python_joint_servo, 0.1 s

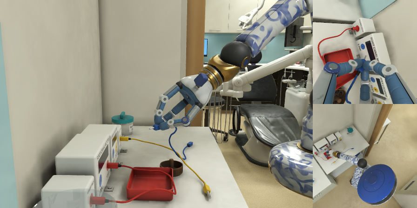R joints -62 17 -25 113 -21 -1 91, 531 372 1078, 67 44 -60, 72 -58 38, 5, tips 0 -14 145, 3 2 144, -12 7 146. Torso joints 526. Base. Camera 384 1070 1269, 21 -96 -20, -98 -22 0
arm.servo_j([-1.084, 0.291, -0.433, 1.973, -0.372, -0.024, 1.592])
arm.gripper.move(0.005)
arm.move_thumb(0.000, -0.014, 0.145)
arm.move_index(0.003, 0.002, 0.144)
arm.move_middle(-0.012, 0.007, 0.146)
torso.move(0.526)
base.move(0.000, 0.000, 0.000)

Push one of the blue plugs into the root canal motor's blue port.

arm.servo_j([-1.442, 0.481, -0.818, 1.905, -0.195, -0.013, 1.690])
arm.gripper.move(0.000)
arm.move_thumb(0.000, -0.008, 0.142)
arm.move_index(0.003, 0.001, 0.144)
arm.move_middle(-0.006, -0.001, 0.142)
